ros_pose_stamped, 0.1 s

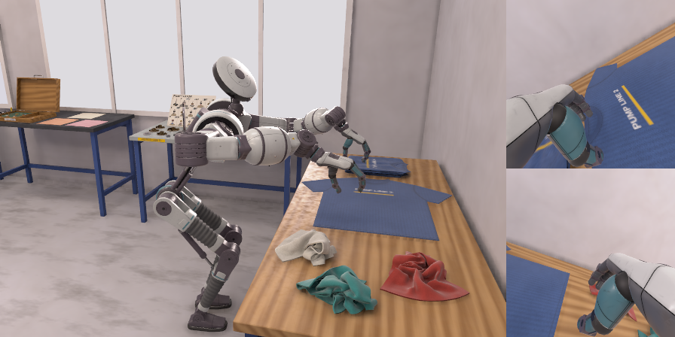R 634 -530 1005, 35 1 -94, 84 -45 31, 70, tips 22 13 153, 30 103 155, 6 104 155. L 791 75 940, 0 0 -100, -99 11 0, 70, tips 21 -13 153, 30 -103 154, 6 -103 154. Base. Camera 282 -2073 1587, -2 95 -31, 100 2 0
right_pose: {position: {x: 0.6338, y: -0.5298, z: 1.0052}, orientation: {x: 0.838, y: 0.516, z: 0.155, w: 0.092}}
right_gripper: {position: 0.0701}
right_thumb: {thumb_x: 0.0216, thumb_y: 0.0128, thumb_z: 0.1533}
right_index: {index_x: 0.0297, index_y: 0.1029, index_z: 0.1549}
right_middle: {middle_x: 0.0059, middle_y: 0.1038, middle_z: 0.1545}
left_pose: {position: {x: 0.7911, y: 0.0751, z: 0.9400}, orientation: {x: -0.667, y: 0.745, z: 0.001, w: 0.000}}
left_gripper: {position: 0.0696}
left_thumb: {thumb_x: 0.0212, thumb_y: -0.0129, thumb_z: 0.1532}
left_index: {index_x: 0.0297, index_y: -0.1028, index_z: 0.1543}
left_middle: {middle_x: 0.0060, middle_y: -0.1031, middle_z: 0.1542}
base: {forward: 0.0000, left: 0.0000, turn_left: 0.000}

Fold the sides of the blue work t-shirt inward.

right_pose: {position: {x: 0.6339, y: -0.5133, z: 0.9736}, orientation: {x: 0.831, y: 0.541, z: 0.107, w: 0.066}}
right_gripper: {position: 0.0703}
right_middle: {middle_x: 0.0059, middle_y: 0.1036, middle_z: 0.1545}
left_pose: {position: {x: 0.7907, y: 0.0759, z: 0.9403}, orientation: {x: -0.667, y: 0.745, z: 0.001, w: 0.000}}
left_gripper: {position: 0.0700}
left_thumb: {thumb_x: 0.0215, thumb_y: -0.0123, thumb_z: 0.1530}
left_index: {index_x: 0.0296, index_y: -0.1029, index_z: 0.1542}
left_middle: {middle_x: 0.0060, middle_y: -0.1030, middle_z: 0.1540}
